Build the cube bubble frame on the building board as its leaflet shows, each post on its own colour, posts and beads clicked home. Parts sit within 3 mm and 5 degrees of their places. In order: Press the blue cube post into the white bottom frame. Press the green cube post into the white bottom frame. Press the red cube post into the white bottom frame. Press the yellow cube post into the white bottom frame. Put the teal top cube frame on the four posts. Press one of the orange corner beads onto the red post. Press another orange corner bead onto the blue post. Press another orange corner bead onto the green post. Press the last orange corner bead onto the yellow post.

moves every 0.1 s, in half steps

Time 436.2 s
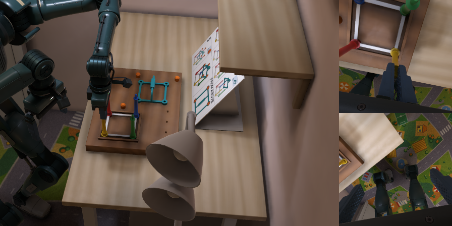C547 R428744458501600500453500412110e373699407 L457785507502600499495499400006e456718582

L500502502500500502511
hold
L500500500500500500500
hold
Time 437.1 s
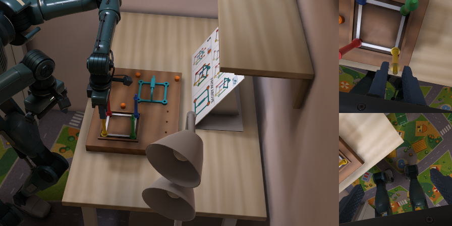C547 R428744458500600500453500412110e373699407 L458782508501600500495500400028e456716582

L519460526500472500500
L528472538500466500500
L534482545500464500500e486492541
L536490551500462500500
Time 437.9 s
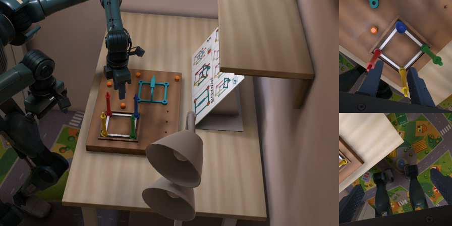C547 R428744458500600500453500412110e373699407 L471774526501600499544499410040e450715599

L536504553500462500500
L538506550500464500500
L537510548500464500500
L535512549502464500500e486502524
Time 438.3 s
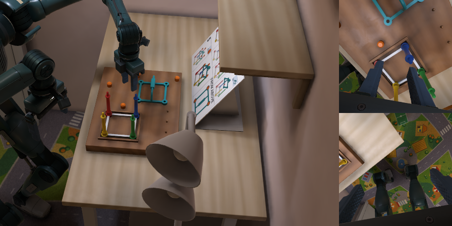C547 R428744458500600500453500412110e373699407 L478775537501600499566499425040e446718606

L536514551502464500500
L535516549500464500500
L535520549500462500500
L535522547500462500500
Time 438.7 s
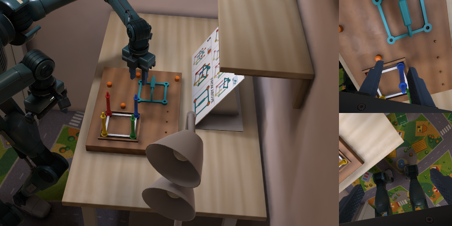C547 R428744458500600500453500412110e373699407 L485778546501600499582499443040e444719610

L534526545500464500500
L532528545500464498500
L532532543500464498500
L529536542500464500500
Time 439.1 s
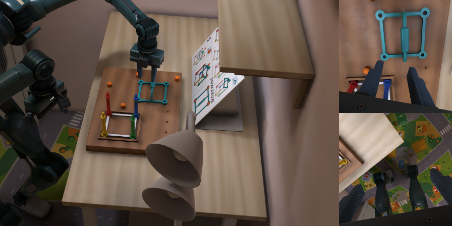C547 R428744458500600500453500412110e373699407 L493785557501600499596499470040e442722613

L528538538500464500500
L523534531500468500500
L516528523500476500500
L509516512500488500500
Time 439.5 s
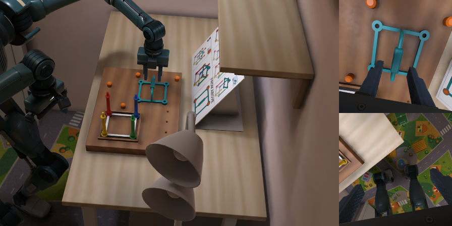C547 R428744458500600500453500412110e373699407 L497792564500600499600499493040e442724613

hold
L500500500
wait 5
L500500498
hold
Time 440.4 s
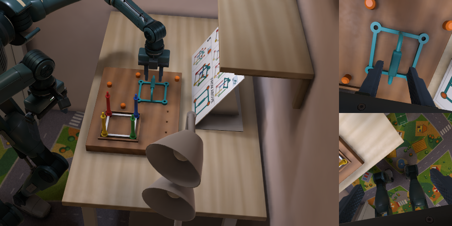C547 R428744458500600500453500412110e373699407 L498793565501600499600499494040e442724613

hold
hold
L498518500e501498498
L498536500502498500486e501502498
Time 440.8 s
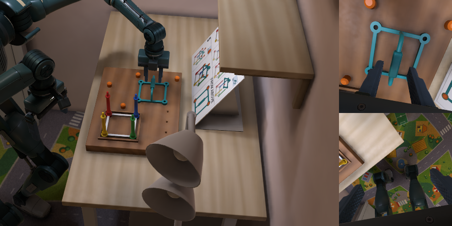C547 R428744458500600500453500412110e373699407 L498795564501600499600499494040e442724613

L498540500e506506492
L498532500
L500516500
hold
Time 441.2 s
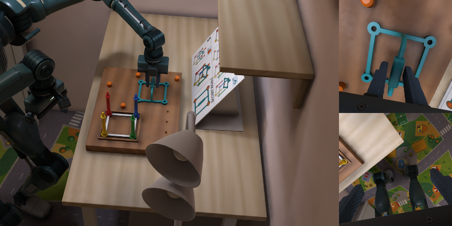C547 R428744458500600500453500412110e373699407 L497801564501600500600499495026e443725612

hold
L500500500500500500474
hold
hold
hold
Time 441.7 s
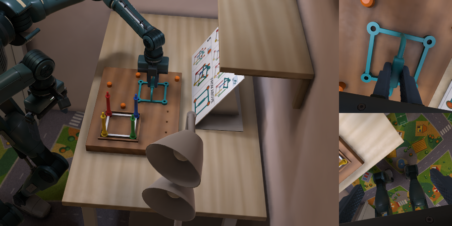C547 R428744458500600500453500412110e373699407 L497801564501600500600499495015e443725612

hold
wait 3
L500480500
L500460500500502500500
L501446498500514498500
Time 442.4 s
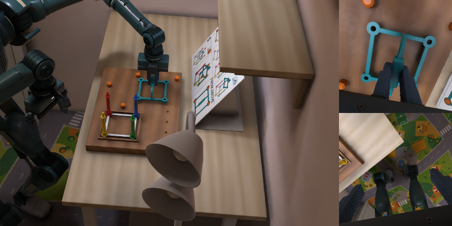C547 R428744458500600500453500412110e373699407 L497797564501600500600499495015e442724613

L500444494500528500500
L501440487500536500500
L497442482500538500500
L497442474500538500500
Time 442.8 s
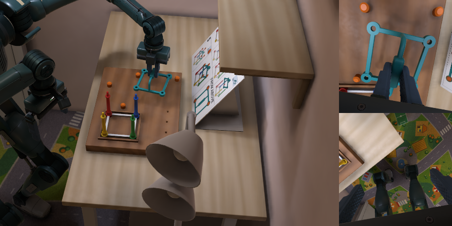C547 R428744458500600500453500412110e373699407 L497784562502600500596498472015e442722613

L495446466500536502500
L492450461500536500500e512476481
L489454457500538500500
L486458454500538500500
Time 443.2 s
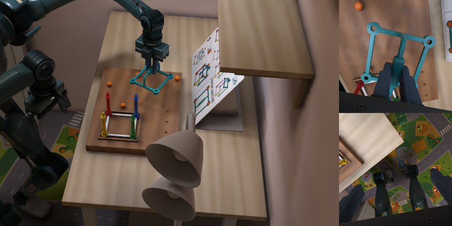C547 R428744458500600500453500412110e373699407 L496774554502600499585498447015e444718610

L484462453500538500500
L481466449500538500500
L476470448500536500500
L474474449500536500500
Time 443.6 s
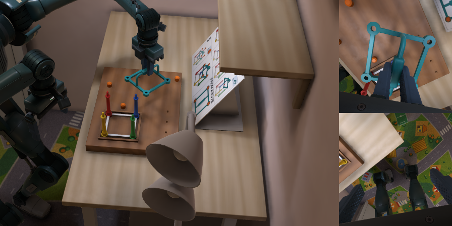C547 R428744458500600500453500412110e373699407 L492766544502600499567498426015e447715605

L471476450500538502500
L466480449500538500500
L462484450500538500500
L461488452500538500500e509486477
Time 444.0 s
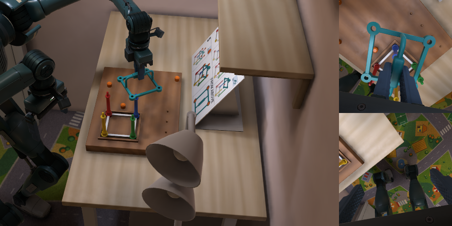C547 R428744458500600500453500412110e373699407 L485762533502600499544499410015e449713600

L457494453500538500500e508484475
L456500456500536500500
L455508460500536500500
L456522466500536500500
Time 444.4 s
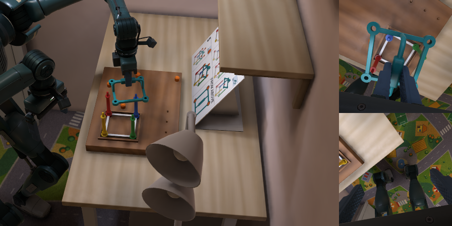C547 R428744458500600500453500412110e373699407 L476762523502600499518499402015e451711595

L462532475500534500500
L476534486500528502500
L488528493500520502500
L496516499500510500500
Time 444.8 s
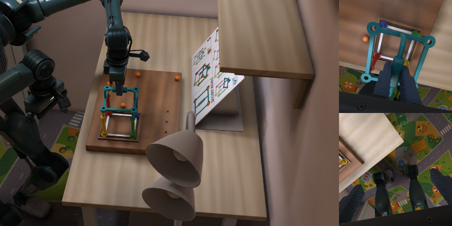C547 R428744458500600500453500412110e373699407 L470768520501600500497500400015e452713593

hold
hold
hold
L500500500
L500504500500502500500
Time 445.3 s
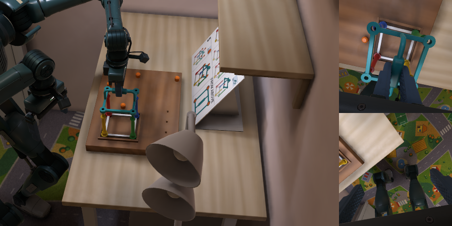C547 R428744458500600500453500412110e373699407 L470769520502600499495499400015e452713593

L500508500
L500510500
L498510500
L498512500
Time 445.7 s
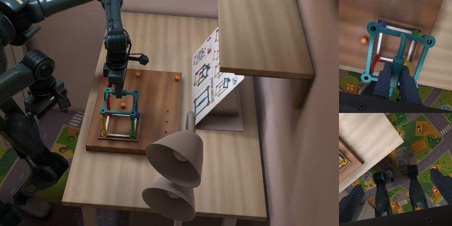C547 R428744458500600500453500412110e373699407 L470771520502600499495499400015e452714593

L500512500
L500512500
L500510500
L500510500
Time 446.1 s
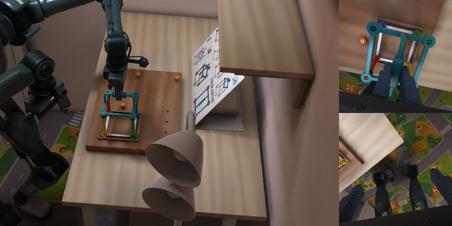C547 R428744458500600500453500412110e373699407 L470774520502600499495499400015e452715593

L500512500
L500512500
L500510500
L500506500
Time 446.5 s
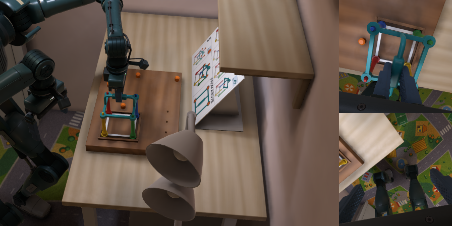C547 R428744458500600500453500412110e373699407 L470776520501600499495499400015e453716593

hold
hold
L500502500
L500500500500500500511
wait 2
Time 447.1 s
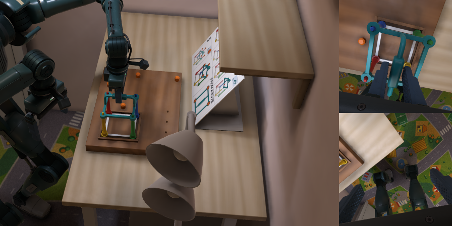C547 R428744458500600500453500412110e373699407 L470776520501600499495499400026e453716593

hold
hold
hold
L500480500500500498510
L499462504e494480508
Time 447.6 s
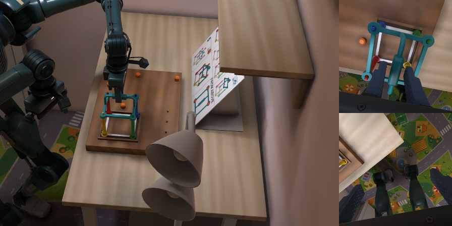C547 R428744458500600500453500412110e373699407 L470773520502600499494499400034e452716593

L493454522500500500500
L489460546
L482480575
L476504593
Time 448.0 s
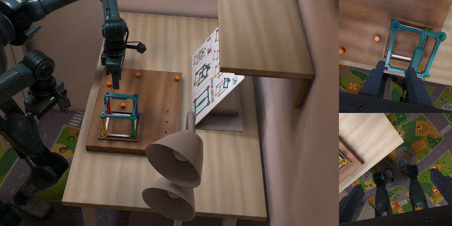C547 R428744458500600500453500412110e373699407 L467767529502600499494499400036e448714602

L473530596
L474546591
L477558586
L480564582
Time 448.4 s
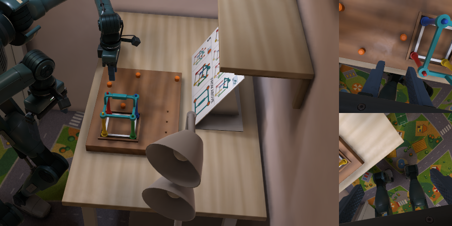C547 R428744458500600500453500412110e373699407 L462775548502600499494499400036e436722620

L479570578
L480574573
L483578569502498501500
L485580562
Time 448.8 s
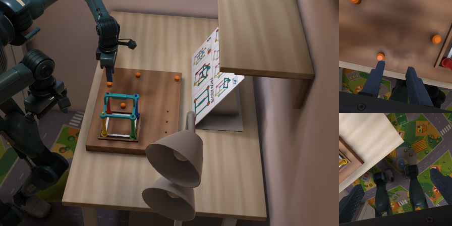C547 R428744458500600500453500412110e373699407 L457793566501600500495500400036e422728630

L486572551
L490556540
L495530522
L498510507
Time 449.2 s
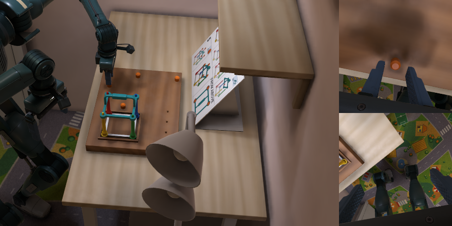C547 R428744458500600500453500412110e373699407 L455803572501600500495500400036e416730634

hold
L500500500
L500502500
L498516500
L498530499498502500494
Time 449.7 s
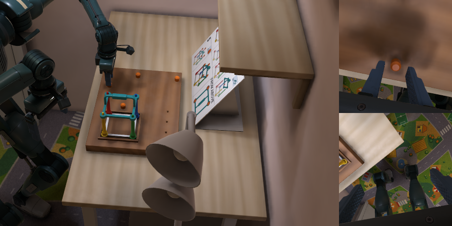C547 R428744458500600500453500412110e373699407 L455805572501600500495500400036e416730634

L498532499
L498526500
L498514500
hold
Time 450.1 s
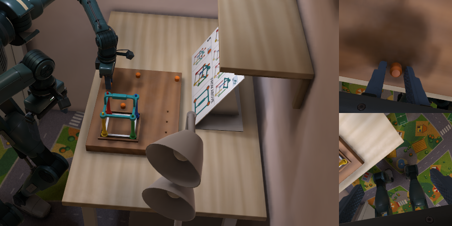C547 R428744458500600500453500412110e373699407 L455810572501600499495499400030e417730633

hold
L500500500500500500470
hold
hold
hold
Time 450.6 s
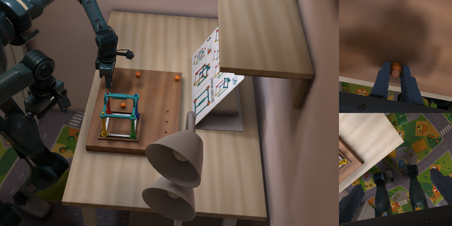C547 R428744458500600500453500412110e373699407 L455810572501600499495499400018e417730633

hold
hold
L502480500
L501460496
L501442481
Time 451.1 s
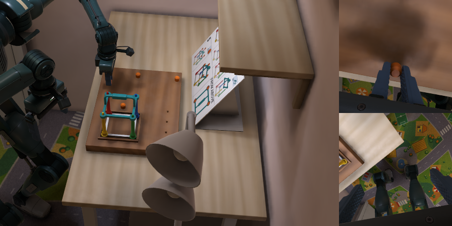C547 R428744458500600500453500412110e373699407 L455804572501600499494499400018e416730634

L502436467
L505434447
L505436433
Re500500500 L506440426e565478456
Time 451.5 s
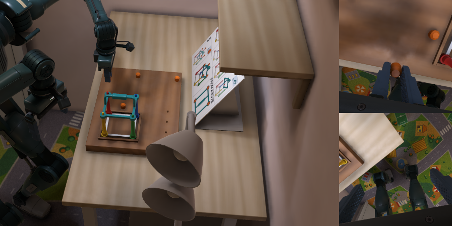C547 R428744458500600500453500412110e373699407 L456790560501600499494499400018e423728630

L505444422
L507446422
L506452418
L506460420
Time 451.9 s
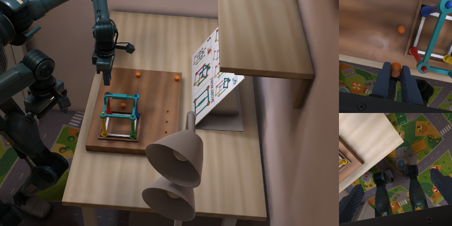C547 R428744458500600499453500412110e373699407 L457779543501600499495499400018e437722618

L506470426
L503490448
L502508467
L500512485
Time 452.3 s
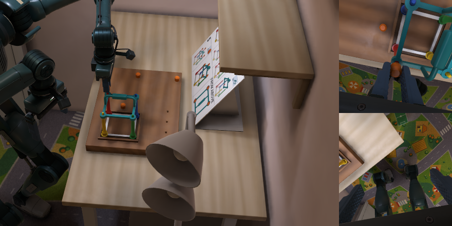C547 R428744458500600500453500412110e373699407 L458778533501600499495499400018e445719608

hold
hold
hold
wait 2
L500502500e500492498
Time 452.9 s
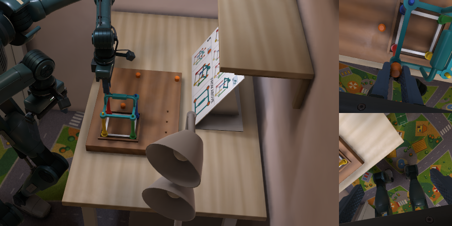C547 R428744458500600500453500412110e373699407 L458778533501600499495499400018e446719607

L498506500
L500508500
L500510500
L500512500
